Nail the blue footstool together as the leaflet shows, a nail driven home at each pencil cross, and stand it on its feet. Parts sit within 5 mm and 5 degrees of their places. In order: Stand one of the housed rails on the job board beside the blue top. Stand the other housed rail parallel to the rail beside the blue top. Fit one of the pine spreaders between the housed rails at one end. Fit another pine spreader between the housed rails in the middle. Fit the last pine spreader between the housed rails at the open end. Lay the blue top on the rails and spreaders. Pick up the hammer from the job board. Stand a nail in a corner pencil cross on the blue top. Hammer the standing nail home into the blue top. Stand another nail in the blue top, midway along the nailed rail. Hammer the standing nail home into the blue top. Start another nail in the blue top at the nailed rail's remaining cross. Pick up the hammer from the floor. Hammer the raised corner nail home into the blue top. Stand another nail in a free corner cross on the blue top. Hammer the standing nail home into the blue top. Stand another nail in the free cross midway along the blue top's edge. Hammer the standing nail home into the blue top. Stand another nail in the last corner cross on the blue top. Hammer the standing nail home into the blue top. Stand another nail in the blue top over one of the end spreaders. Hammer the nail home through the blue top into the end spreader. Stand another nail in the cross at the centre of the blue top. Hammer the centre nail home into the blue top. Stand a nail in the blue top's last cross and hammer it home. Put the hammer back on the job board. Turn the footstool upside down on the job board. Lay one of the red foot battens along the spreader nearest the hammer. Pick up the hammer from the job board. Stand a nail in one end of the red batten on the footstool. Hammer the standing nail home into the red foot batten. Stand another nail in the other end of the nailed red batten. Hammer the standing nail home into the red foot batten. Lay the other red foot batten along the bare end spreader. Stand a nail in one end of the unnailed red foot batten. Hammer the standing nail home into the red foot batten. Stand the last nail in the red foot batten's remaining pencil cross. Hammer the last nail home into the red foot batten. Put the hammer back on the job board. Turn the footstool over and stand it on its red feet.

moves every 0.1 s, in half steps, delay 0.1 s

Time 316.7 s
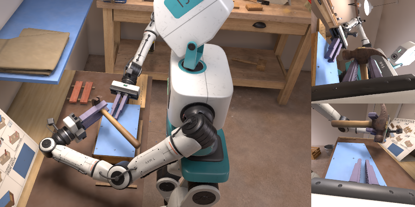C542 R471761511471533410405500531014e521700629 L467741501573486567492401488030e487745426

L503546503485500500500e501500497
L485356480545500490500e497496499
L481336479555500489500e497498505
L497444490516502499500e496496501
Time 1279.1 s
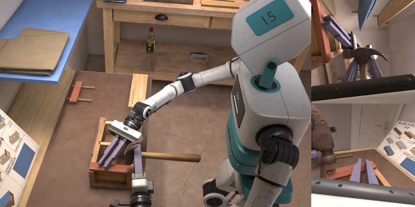C542 R466755443449533421416500554014e551739553 L498722446492476597504403477032e577752369

L496596514479500473500
L483736526450500436500e512490484
L495598510481500474500e506496494
L505370482525498538500e495502506
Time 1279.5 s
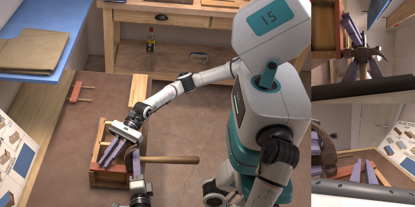C542 R468755443449533421416500554014e551739553 L498742448490492599485402491032e578751367

L507330477535500545500
L508406485515500522500
L497596511479500473500
L483736526451500438500e512490484
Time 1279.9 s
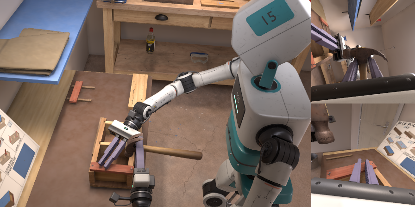C542 R467755443449533421416500554014e551739553 L498730447491484598496401484032e577752367

L495598510482500476500e506496494
L505368482525498538500e495502506
L507330477533500544500
L508406487
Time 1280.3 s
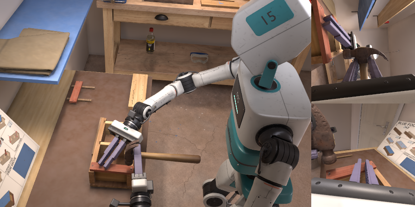C542 R467755443449533421416500554014e551739553 L498723446493477597503403477030e576752369

L498596513479500473500
L483734526450498436500e513490481
L494596508481500474500e506494492
L507370481525498538500e494502506
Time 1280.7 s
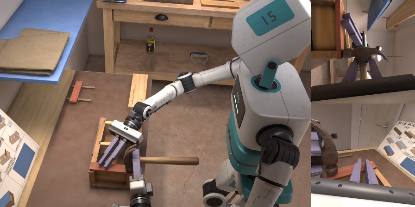C542 R467755443449533421416500554014e551739553 L498742448489493599485402491032e578751367

L510326478536500547500e489506512
L507404487515500522500
L496596514479500473500
L483736526453500437500
